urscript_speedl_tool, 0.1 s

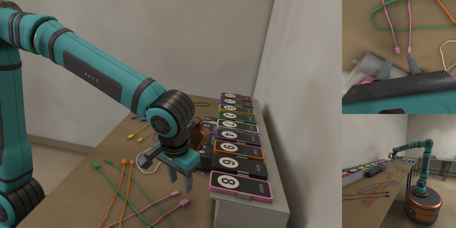R 69 433 602, 21 95 23, -73 0 68, 42. Camera 513, 4 37 93, 100 -10 0

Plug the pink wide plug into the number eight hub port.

speedl(in_tool([0.008, 0.002, 0.008, -0.03, -0.01, -0.04]), a=5)
rq_move(157)
